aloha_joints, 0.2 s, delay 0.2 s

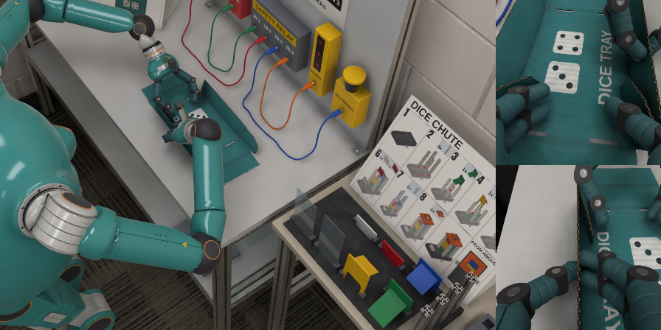R joints 60 36 -40 102 77 -68 56, 464 39 34, 1 70 -71, 100 2 4, 0, tips 0 -6 143, 12 7 145, -12 7 145. L joints 72 63 -63 91 116 -49 30, 530 114 29, 6 -70 -71, -100 -7 -2, 54, tips 0 35 145, 12 -36 146, -12 -36 146. Torso joints 442. Base. Camera -88 -1018 1527, 35 46 -81, 82 -58 3
[1.263, 1.100, -1.096, 1.593, 2.026, -0.862, 0.520, 0.43, 0.000, 0.035, 0.145, 0.012, -0.036, 0.146, -0.012, -0.036, 0.146, 1.041, 0.622, -0.690, 1.779, 1.347, -1.183, 0.977, 0.00, 0.000, -0.006, 0.143, 0.012, 0.007, 0.145, -0.012, 0.007, 0.145, 0.442, 0.000, 0.000, 0.000]

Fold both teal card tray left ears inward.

[1.245, 1.121, -1.080, 1.584, 2.051, -0.883, 0.467, 0.33, 0.000, 0.030, 0.145, 0.012, -0.030, 0.146, -0.012, -0.030, 0.146, 1.040, 0.618, -0.696, 1.769, 1.344, -1.183, 0.972, 0.00, 0.000, 0.015, 0.131, 0.012, -0.010, 0.136, -0.012, -0.009, 0.137, 0.441, 0.000, 0.000, 0.000]
